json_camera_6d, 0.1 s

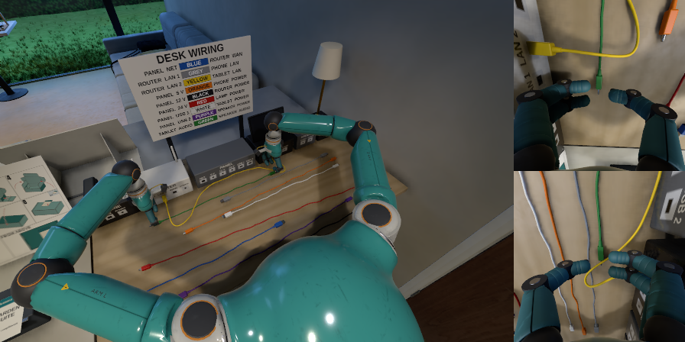R 66 -16 992, 2 69 72, -50 -62 61, 23, tips 0 -20 130, 12 20 130, -12 19 131. L -370 165 826, 2 69 73, 49 63 -61, 23, tips 0 21 130, 12 -19 130, -12 -20 131. Base. Camera 754, -1 -69 -72
{"right": {"position": [0.066, -0.016, 0.992], "rotation": [-0.865, 0.372, -0.337, -0.502, -0.618, 0.606], "gripper": 0.023, "thumb": [0.000, -0.020, 0.130], "index": [0.012, 0.020, 0.130], "middle": [-0.012, 0.019, 0.131]}, "left": {"position": [-0.370, 0.165, 0.826], "rotation": [0.871, -0.369, 0.324, 0.491, 0.626, -0.606], "gripper": 0.023, "thumb": [0.000, 0.021, 0.130], "index": [0.012, -0.019, 0.130], "middle": [-0.012, -0.020, 0.131]}, "base": [0.000, 0.000, 0.000]}

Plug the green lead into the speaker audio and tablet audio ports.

{"right": {"position": [0.064, -0.015, 0.992], "rotation": [-0.864, 0.373, -0.338, -0.504, -0.617, 0.605], "gripper": 0.023, "thumb": [0.000, -0.020, 0.130], "index": [0.012, 0.019, 0.130], "middle": [-0.012, 0.019, 0.130]}, "left": {"position": [-0.370, 0.166, 0.827], "rotation": [0.871, -0.369, 0.325, 0.491, 0.626, -0.605], "gripper": 0.023, "thumb": [0.000, 0.021, 0.129], "index": [0.012, -0.019, 0.131], "middle": [-0.012, -0.020, 0.131]}, "base": [0.000, 0.000, 0.000]}
